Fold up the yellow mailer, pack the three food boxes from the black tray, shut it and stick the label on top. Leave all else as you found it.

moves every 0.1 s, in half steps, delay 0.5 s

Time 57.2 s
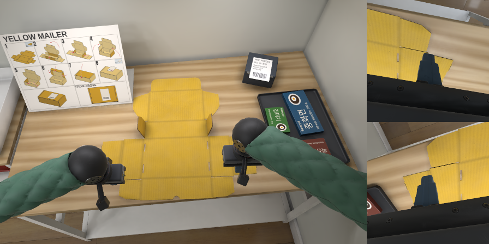C558 R534692320500600500400500498000e605591226 L436693315499599510400500499000e325634248

R497518497 L500522496
R497540497499498497500 L500546496503502499500
R497540497 L500544496
R498522499 L501524498
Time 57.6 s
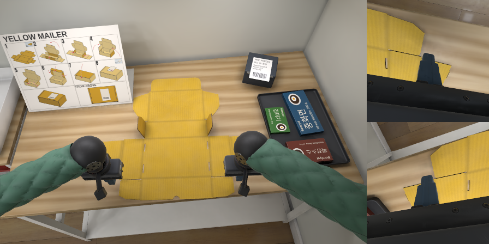C558 R535699318499600500400499499000e605593224 L433699317500600500400500498000e327634248

R499512497 L501512496
R499508497 L500510496
R499506497 L497508497
R499506497 L499506497
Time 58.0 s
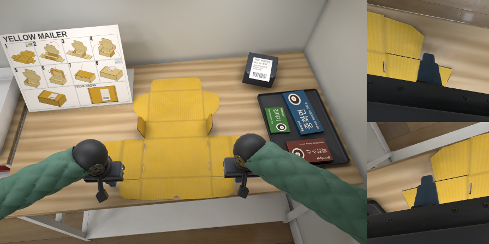C558 R535703317500600500400500499000e603596224 L433703316500600500400500499000e328636247

R491504497 L505506498
R484504496 L513506499
R480504497 L518506498
R482502497500500504500 L520504499500500496500
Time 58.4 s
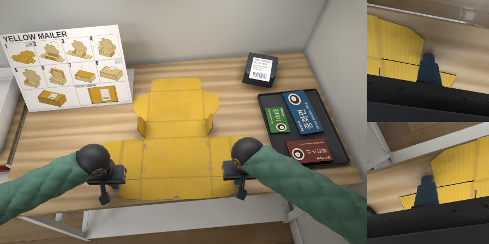C558 R535708317500600500400500498000e602599224 L433708316500600501400500499000e329637246

R484500498499500519500 L516502497500500483500
R484498498500500534500e509488493 L514498497502500467500e478514473
R482494497499500542500 L514494497502500456500e467518462
R482490496498500544500 L514492497502500454500e469520457
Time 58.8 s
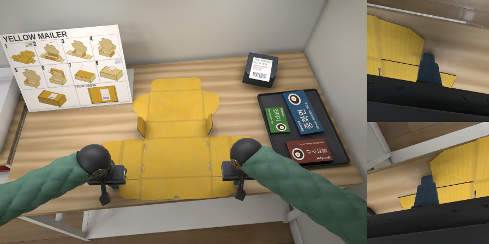C558 R534708317501600500400501498000e601600224 L434708316500600501400500499000e330637246

R482482497500500540500 L514484497502500460500
R484478496501500532500 L515478495501500468500
R486482497501500520500 L515480495501500479500
hold
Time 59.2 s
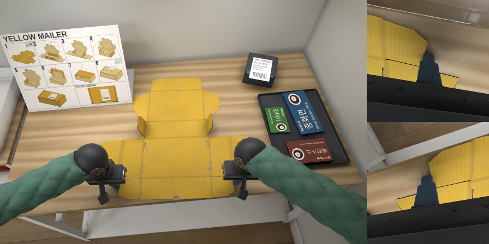C558 R534708317491600500400491499000e603598223 L435708316509600500400509499000e327638243

R487496495
hold
hold
R482490496 L517488496
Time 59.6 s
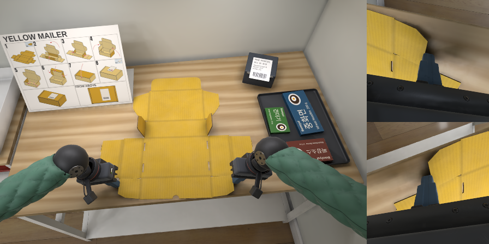C558 R533705318466594499406466499000e606593220 L435706317533594501406533499000e320641236

R476480495 L523478496
R468474494 L530472494501500498500
R463480495500500500500 L536478494500500500500
R455484494501500498500 L546482496500502500500
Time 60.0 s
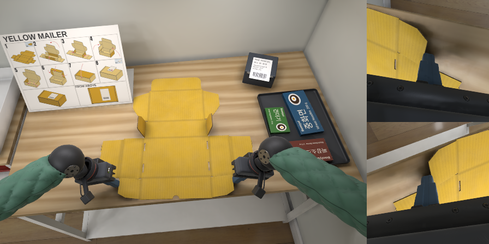C558 R533704318464593499407464499000e606592220 L435704317536593501407536499000e319641235

R445488494501500496500 L555488495499502502500
R446486497501500492500 L551484500501500509500
R444480496501500485500 L551480500501500515500
R438482494500500483500 L556482498500500517500
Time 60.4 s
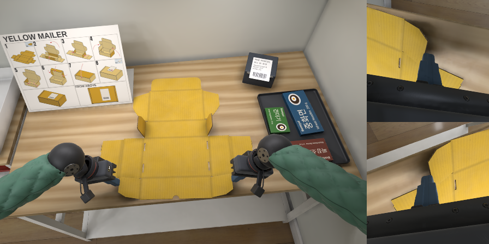C558 R531700318464593499407464499000e607591220 L437701317535594501406535499000e319641236

R437490496501500485500 L558490498499500515500e571488546
R440506495501500492500 L558506498501500509500e567494533
R446520497 L551520500e561500519
R459528495499500502500 L539528498501500496500e546508502
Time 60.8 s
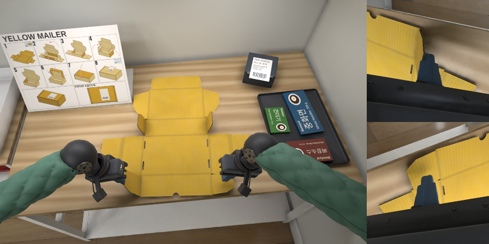C558 R522698317468595500405468499000e605594222 L446698316532595501405532499000e327641240

R472530496500500506500 L526528499501500492500
R484528496 L513530499
R491518497 L507520498
R498476499502500494500 L499478497500500504500
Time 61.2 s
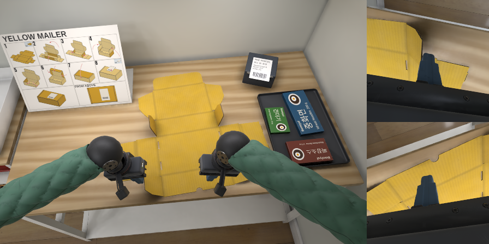C558 R510697317477597500403477499000e600602226 L458697316523597501403523499000e339639247

R509432499500500489500 L490432498500500511500
R523402500500500483500 L477402498500500517500
R533404502499500480510 L466406494501500520510e486460542
R526428527494498483508 L468434488513498518509
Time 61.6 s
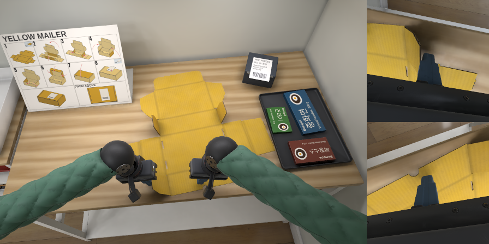C558 R503703317475597499403475499000e595609226 L464703316526597501403526499000e345641246

R515454552484498486510 L477466483527498514513
R506470569479498488500 L484490479534498513500
R506472575477498487513 L488494481537498514513
R507476573480498486500 L489496479537496514500
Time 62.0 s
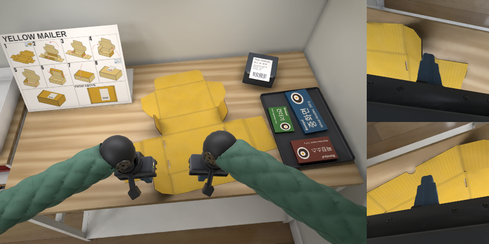C558 R505693317481598500402481499000e598603228 L463693316519598501402519499000e344638250

R507482573480498486507 L489496477536496513506e493500497
R507488573480500490500 L489498479537498510500e491500497
R505496572481500495507 L491498484538500506506e488502491
R504502574480500497500 L491500484540500502500e488508487
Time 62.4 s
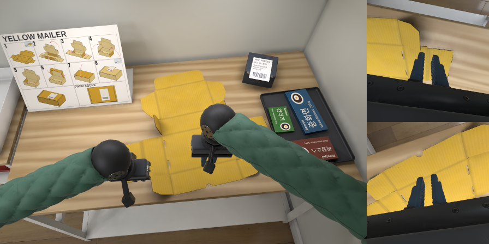C558 R510683326492599491400491499014e595603237 L458685314509598517400509500014e338635252

R504508576482500497507 L492500486540500502505e490510486
R503514572482500497500 L492502488538500501500e492510486
R503514572484500498506 L494500487539500499506e495510485
R503514567484500498500 L494500487539500499500e497510486
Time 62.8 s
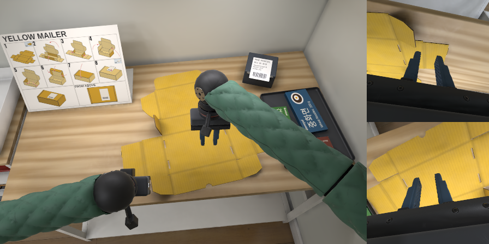C558 R512679342499597476400499499028e583608251 L456684310500591542400501499028e335635250

R504512559485500499503 L494502487538500501505e499512485
R502510546489498500500 L492504486540500502500e503512486
R503506533492498499500 L495502485538500501500e502510488
R503502516 L497498490523500500500
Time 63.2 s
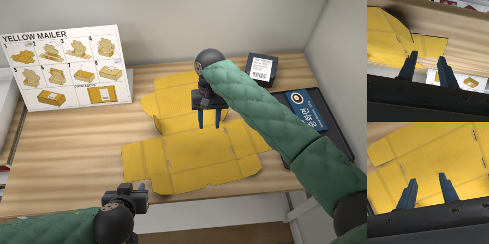C558 R513681357500592462400500499042e569612266 L455685308499576565400499499039e332637247

hold
L499498497503500499500
hold
hold
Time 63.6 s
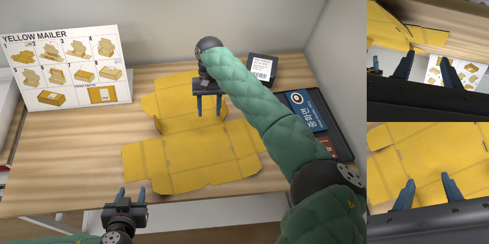C558 R514685370500587451400499499051e555612278 L453686306499556583400500499050e330640243

hold
hold
R507482477506498500468 L504492506482498496486
R519470454515496501460 L511488515466498489473e509492516
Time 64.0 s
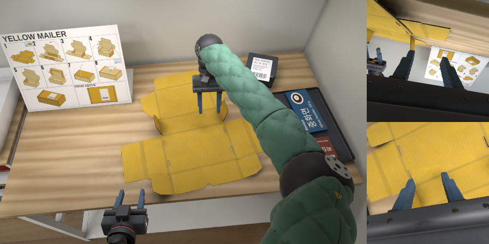C558 R514685373501587450400500498051e552611281 L453686305499546589400500499050e330641242

R544470433523494502460 L518484520458498486500e513488522
R565478424526490503460 L519486518458498486463e515488523
R586492425528490504477 L516486519458498486500e518488522
R594506432530490505500 L514490520457498488492e520488520
R600514437530490505500 L511498523456498488500e523490519
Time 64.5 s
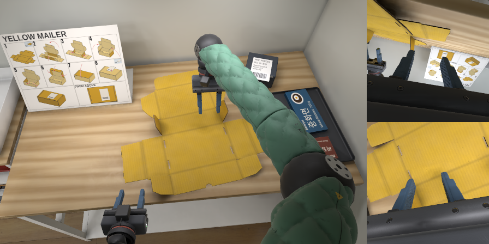C558 R514685372501587451400500498051e554611279 L453686305499550587400501498050e330641242

R602514438530488505500 L509510522456496486500e523494517
R600518439530488505500 L504522518456496486500
R594524441528490504500 L498528512458498486500
R575542449522492504500 L494532504458498486500
